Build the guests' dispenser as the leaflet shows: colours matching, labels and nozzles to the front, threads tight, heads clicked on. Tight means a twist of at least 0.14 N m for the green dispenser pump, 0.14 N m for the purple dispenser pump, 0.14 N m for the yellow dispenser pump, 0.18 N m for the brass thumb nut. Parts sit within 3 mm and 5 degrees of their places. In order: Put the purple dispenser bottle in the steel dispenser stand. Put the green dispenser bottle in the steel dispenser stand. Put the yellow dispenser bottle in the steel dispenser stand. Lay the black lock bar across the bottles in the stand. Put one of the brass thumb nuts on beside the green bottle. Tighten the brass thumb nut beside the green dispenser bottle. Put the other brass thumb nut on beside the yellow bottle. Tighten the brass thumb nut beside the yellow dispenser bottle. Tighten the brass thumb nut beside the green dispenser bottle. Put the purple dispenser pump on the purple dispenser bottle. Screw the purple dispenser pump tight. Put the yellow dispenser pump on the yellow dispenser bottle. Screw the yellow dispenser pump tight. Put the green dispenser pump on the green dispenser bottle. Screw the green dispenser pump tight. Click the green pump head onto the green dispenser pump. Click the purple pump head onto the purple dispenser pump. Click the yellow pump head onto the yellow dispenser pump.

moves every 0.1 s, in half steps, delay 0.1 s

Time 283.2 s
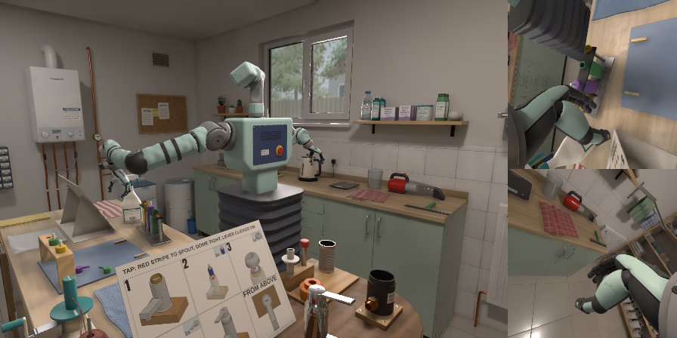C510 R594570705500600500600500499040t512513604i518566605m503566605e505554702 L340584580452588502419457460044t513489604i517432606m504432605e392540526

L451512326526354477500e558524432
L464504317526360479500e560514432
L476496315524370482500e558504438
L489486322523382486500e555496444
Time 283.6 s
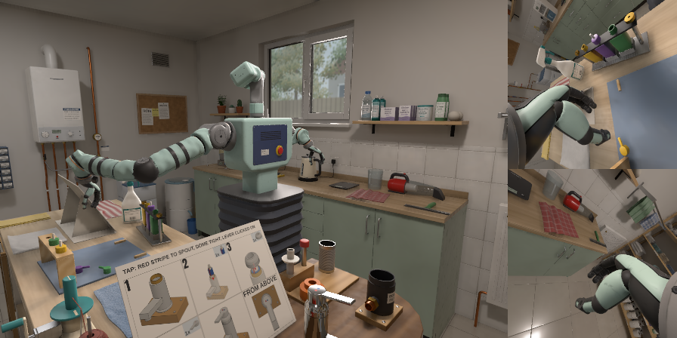C510 R594570704500600500600500499040t512513604i518566605m503566605e504554702 L331588540482597483500483402044t513489604i517432606m504432605e405545510

L500480333521394490500e553492449
L508478353520412494500
L510476376516428498500
L511476404512444499500
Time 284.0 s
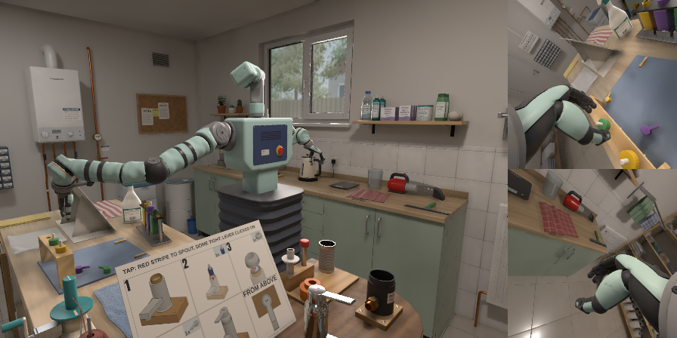C510 R594570704500600500600500499040t512513604i518566605m503566605e504554702 L332584504499600494568496427044t513489604i517432606m504432605e417543499

L510482437508464499500
L505488469504482502500
L501494492500494502500
hold
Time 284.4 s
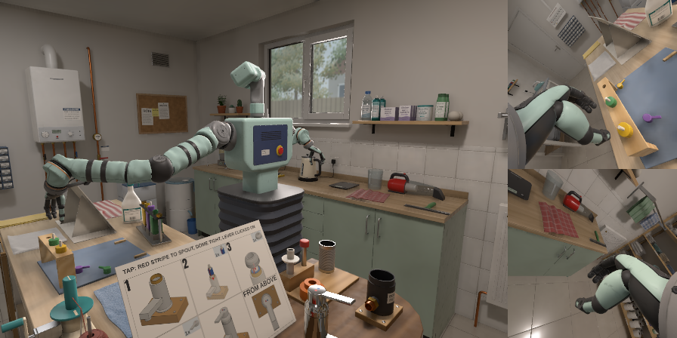C510 R594569704500600500600500499040t512513604i518566605m503566605e504554702 L334581492500600501584501446044t513489604i517432606m504432605e421541495

hold
hold
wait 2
L502494504
L503494506
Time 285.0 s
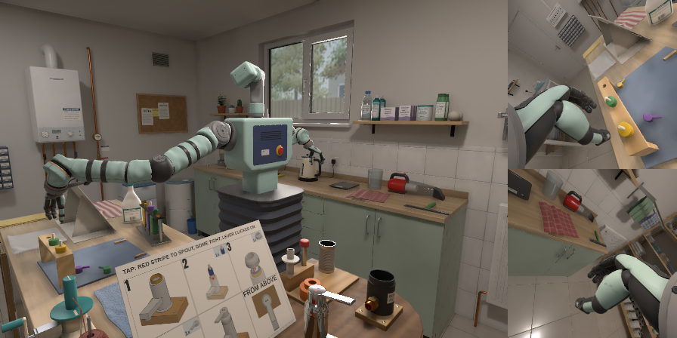C510 R594569704500600500600500499040t512513604i518566605m503566605e504554702 L334581492500600500584500446044t513489604i517432606m504432605e422541495

hold
hold
L502498502
L502508502
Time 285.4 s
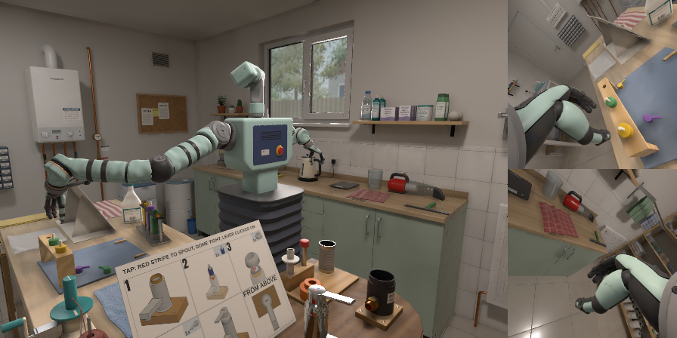C510 R594570704500600500600500499040t512513604i518566605m503566605e504554702 L334581493500600500584500446044t513489604i517432606m504432605e422541495

L502524502
L502544502
L502558502
L502550500
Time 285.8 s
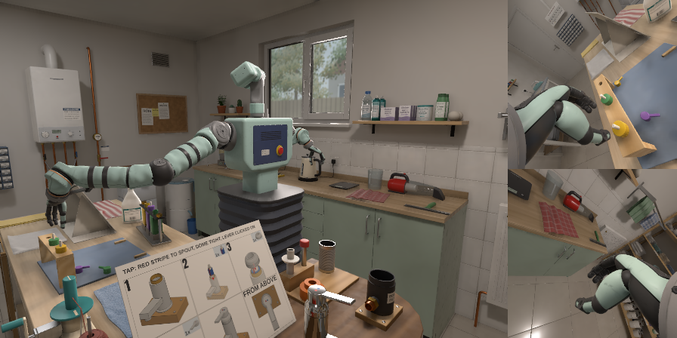C510 R594570704500600500600500499040t512513604i518566605m503566605e504554702 L334591493500600500584500445044t513489604i517432606m504432605e421546498

L502534500
L502514502
hold
hold
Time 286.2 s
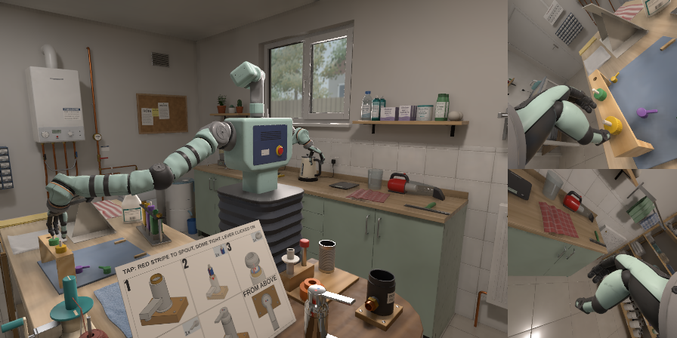C510 R594569704500600500600500499040t512513604i518566605m503566605e504554702 L334596493500600500584500445044t513489604i517432606m504432605e421548499

hold
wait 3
L502498500
hold
L502496502500498500500
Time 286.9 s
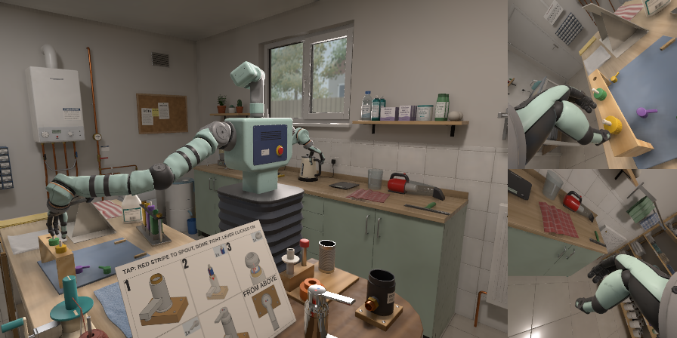C510 R594569704500600500600500499040t512513604i518566605m503566605e504554702 L334596492500600500584500446044t513489604i517432606m504432605e421548499

hold
hold
L502518502
L502538502498502500500
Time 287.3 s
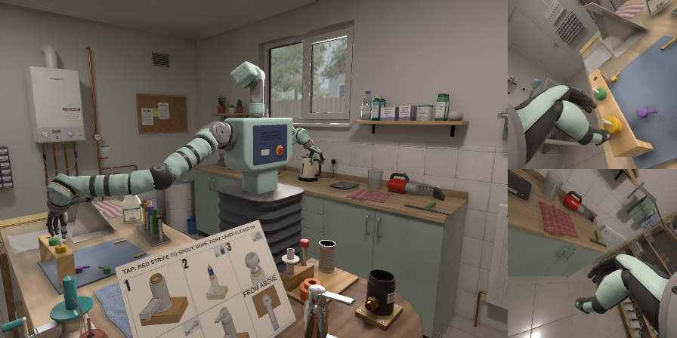C510 R594570704500600500600500499040t512513604i518566605m503566605e504554702 L334597492500600500584500446044t513489604i517432606m504432605e421548499

L500542502
L500538502500500500500
L502528502
L502516502
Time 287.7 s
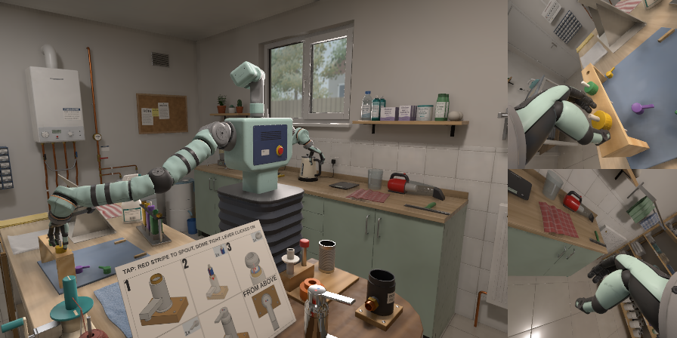C510 R594569704500600500600500499040t512513604i518566605m503566605e504554702 L334607493500600500584500446044t513489604i517432606m504432605e419552503

L502506500
hold
hold
Lt500497500i500503500m500503500
Lt500491500i500509500m500509500
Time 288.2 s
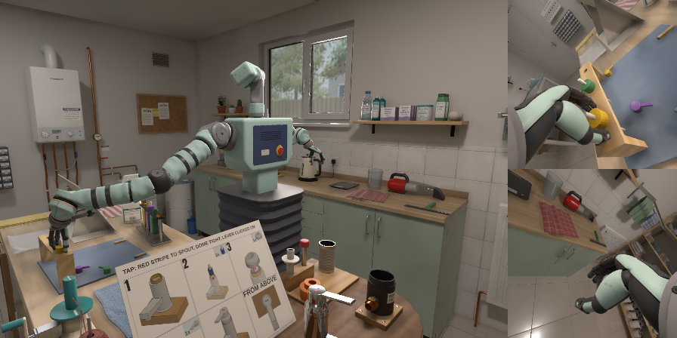C510 R594570704500600500600500499040t512513604i518566605m503566605e504554702 L334609492500600500584500446044t513489604i517432606m504432605e418553504

Lt500488500i500512500m500512500
Lt500489500i500511500m500512500
Lt500497500m500506500
Li500503499m500500499
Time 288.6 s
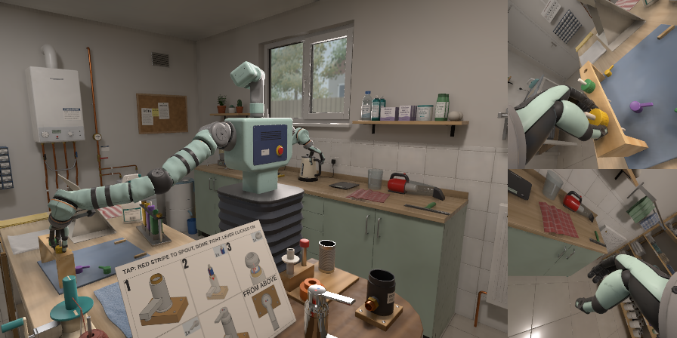C510 R594570704500600500600500499040t512513604i518566605m503566605e504554702 L333609492500600500584500446026t513481605i518442606m504443606e418553504

Lt500493498i500505498m500500498
Lt501488497i500506498m500501499
L502492502t501488497i500507498m500503499
L502478502t501493499i500505499m500502500
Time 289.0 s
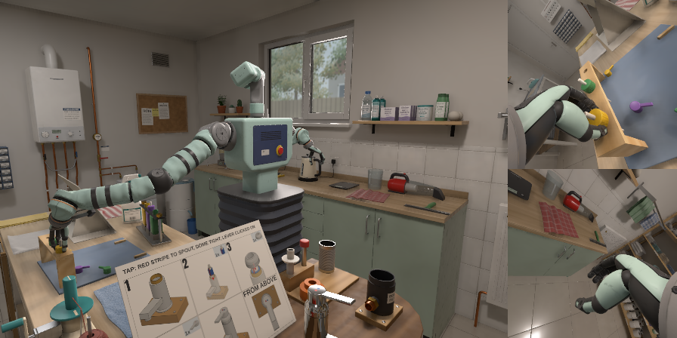C510 R594570704500600500600500499040t512513604i518566605m503566605e504554702 L334609492500600500584500446026t513481604i518442606m504442605e418553504

L502458502
L504432500
L504408502
L502392502t501491498i499506498
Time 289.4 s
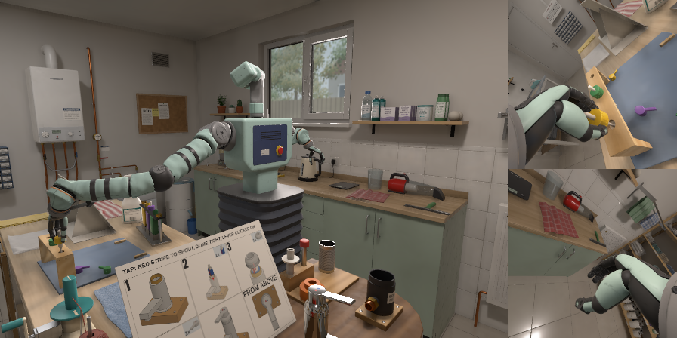C510 R594569704500600500600500499040t512513604i518566605m503566605e504554702 L334598492500600499584500446026t513481605i518442606m503442605e420550500

L503390508t501490498i499507498m500503499
L512408539500494500500t501489497i499508498
L522434576500490500500
L528458602502488500500
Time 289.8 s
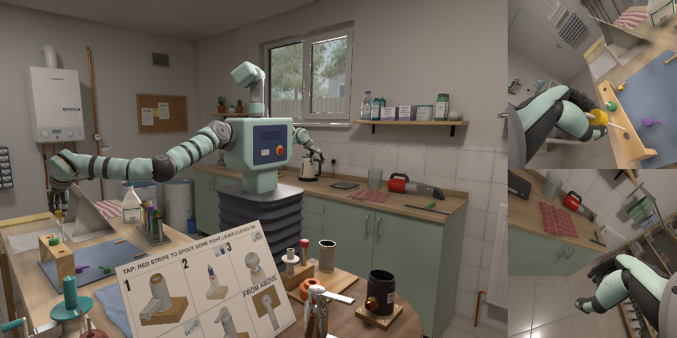C510 R594569704500600500600500499040t512513604i518566605m503566605e504554702 L335577498500600499586500448025t513481604i518442605m503442605e424540493

L531476612502484500500t501490498e525494486
L531486614502484500500
L531492614502486500500
L531494615502484500500
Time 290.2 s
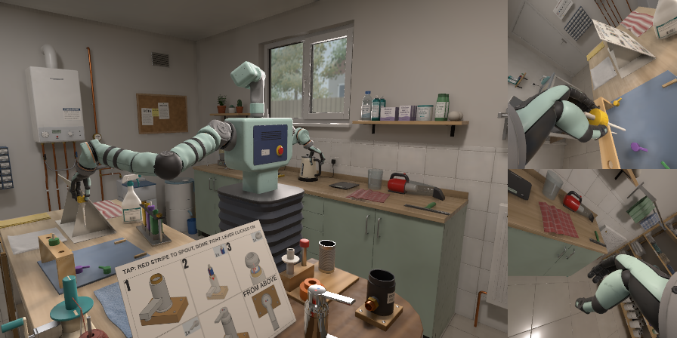C510 R594570704500600500600500499040t512513604i518566605m503566605e504554702 L342572526500600499592500460025t513481604i518442605m503442605e430536489

L531494615502484500500
L529494614502486500500
L529494614502486500500e454480521
L531494614502484500500e443474530
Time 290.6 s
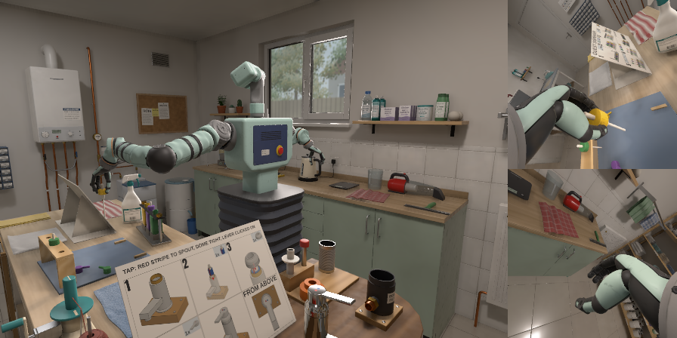C510 R594570704500600500600500499040t512513604i518566605m503566605e504554702 L347571548500600498595500470025t513481604i518442605m503442605e425532490

L531494615502484500500e431460539
L531494615504484498500e424448550
Re502500500 L531494614502484498500e418446566
Re500498500 L529494608502484500500e423490576
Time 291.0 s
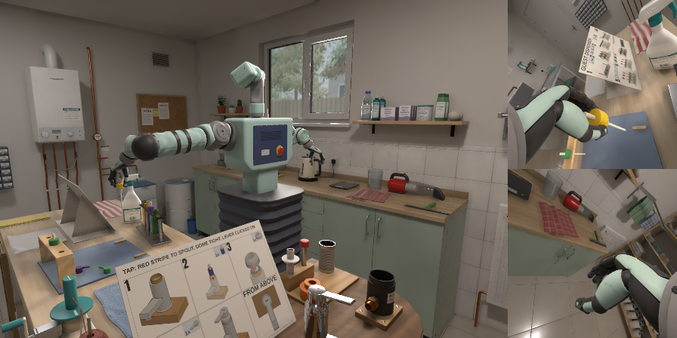C510 R594569704500600500600500499040t512513604i518566605m503566605e504554702 L354571573501600499598499482025t513481604i518442605m503442605e410523499

L528494604502484500500e433546579
L531496610502486500500e435572601
L531498612502486500500
L528498604502488500500
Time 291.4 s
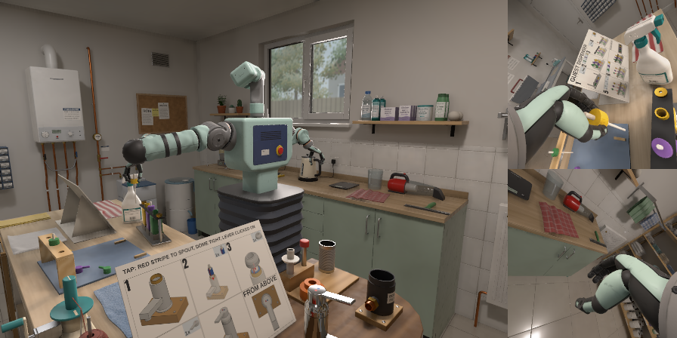C510 R594570705500600500600500499040t512513604i518566605m503566605e504554702 L360571597500600499600499494025t513481604i518442605m503443605e394529518

L527502588502490500500
L520506562502492502500
L514510537
L508506515502498500500
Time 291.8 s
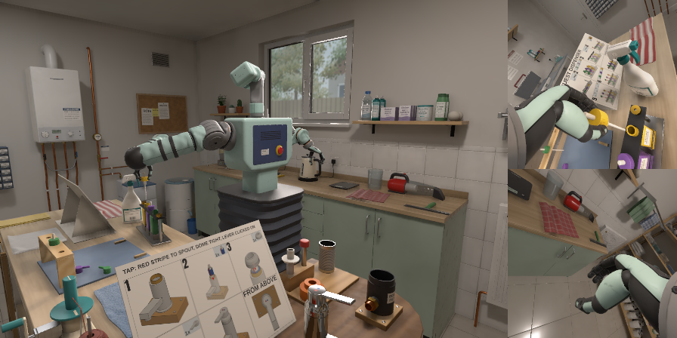C510 R594570705500600500600500499040t512513604i518566605m503566605e504554702 L364573615500600500600500502025t513481604i518442605m503443605e386538539

hold
hold
L502498498500500500500
hold
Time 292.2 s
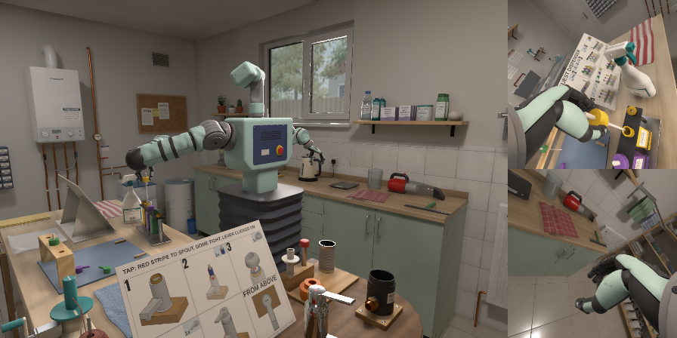C510 R594570705500600500600500499040t512513604i518566605m503566605e504554702 L364574616500600500600500502025t513481604i518442605m503443605e386539542

L502500500
L502516498498500500500
L502534498
L502550498
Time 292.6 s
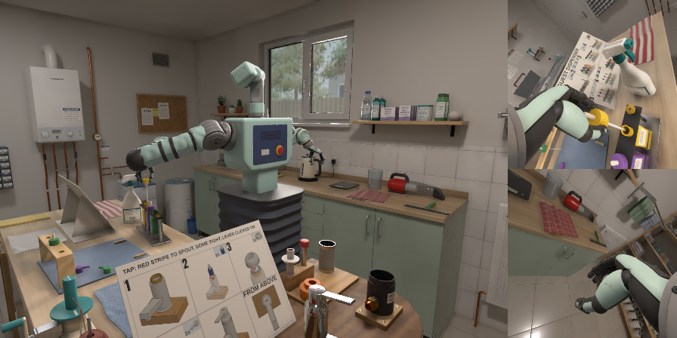C510 R594570705500600500600500499040t512513604i518566605m503566605e504554702 L364577616500600499600500502025t513481604i518442605m503443605e386540542

L502560496500500502500
L502566496
L502564498
L502560500
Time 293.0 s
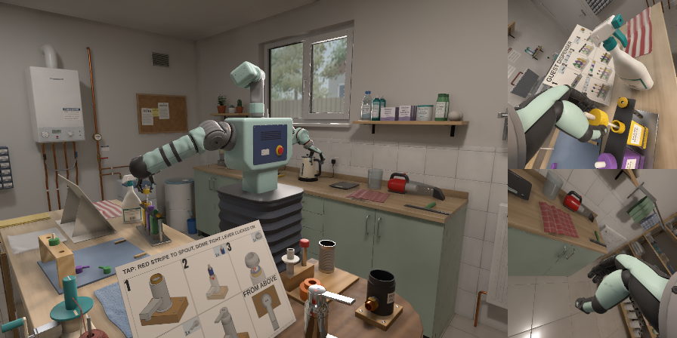C510 R594570705500600500600500499040t512513604i518566605m503566605e504554702 L364591616500600499600500503025t513481604i518442605m503443605e389547542

L502554500
L502538498
L504522498
L502512498
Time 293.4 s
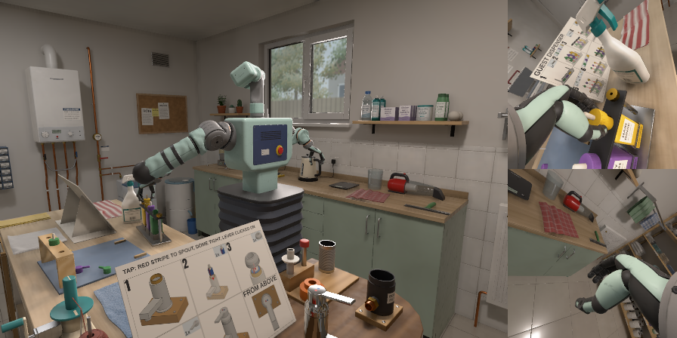C510 R594570705500600500600500499040t512513604i518566605m503566605e504554702 L364602616500600499600500502025t513481604i518442605m503443605e392553542

L502510498
L502506498
hold
Lt500490498
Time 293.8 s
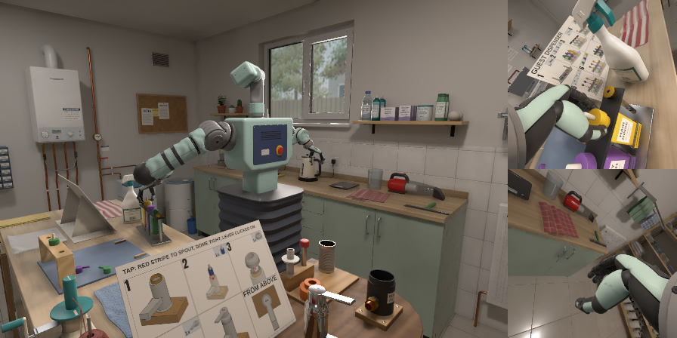C510 R594570705500600500600500499040t512513604i518566605m503566605e504554702 L364604616500600499600500503025t513481604i518442605m503443605e392554542

hold
L502498500500506500500
L502500498500544500500
L502500498500588498500
L504500498500610498500
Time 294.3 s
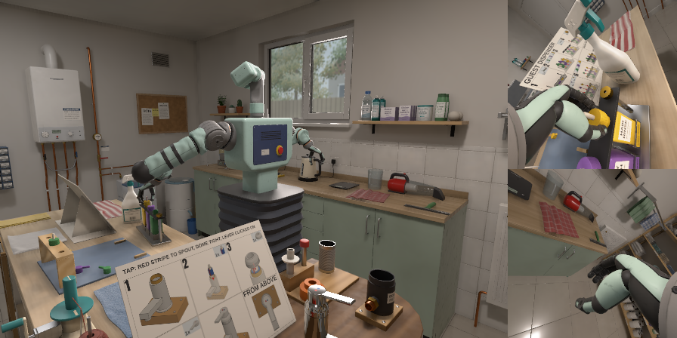C510 R594570705500600500600500499040t512513604i518566605m503566605e504554702 L364604616500600498598500479025t513481604i517442605m503443605e392552539

L504500496502614498500
L504500496502606498500
L504500498502594498500e483432494
L502500498502586498500
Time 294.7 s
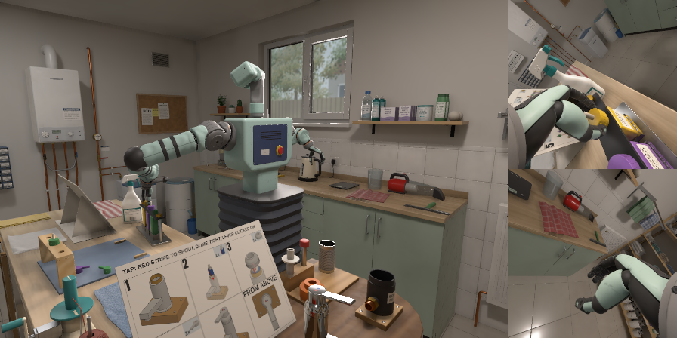C510 R594570705500600500600500499040t512513604i518566605m503566605e504554702 L365604616499600498551499414025t512480604i517442605m503442605e390537528

L500500496502580500500
L500498496502578500500e497518514
L500498498500584498500
L502500498500600498500
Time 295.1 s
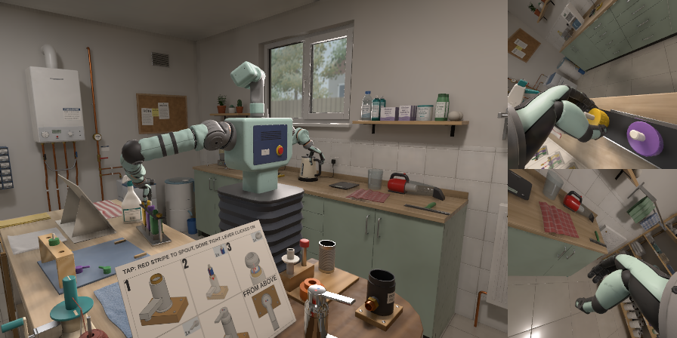C510 R594570705500600500600500499040t512513604i518566605m503566605e504554702 L365604615498600499492499400025t513480604i517442605m503442605e388531530

L502500500502612498500
L502500500502614496500
L502498500500616498500
L504498500498616500500
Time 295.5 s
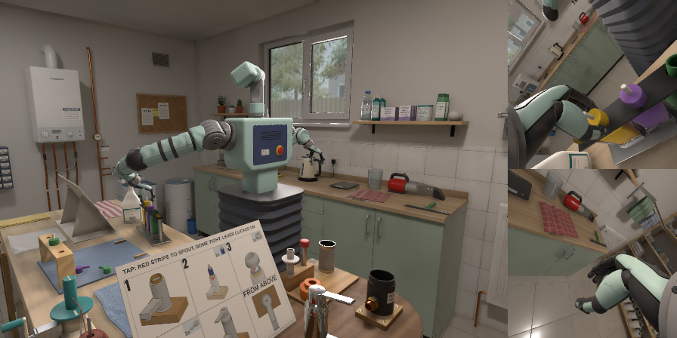C510 R594570705500600500600500499040t512513604i518566605m503566605e504554702 L364604615500600501421501439025t513480604i517442605m503442605e386540544

L504498500498616500500
L502498500498616500500
L502498500498616500500
L502498500498616500500e507490570
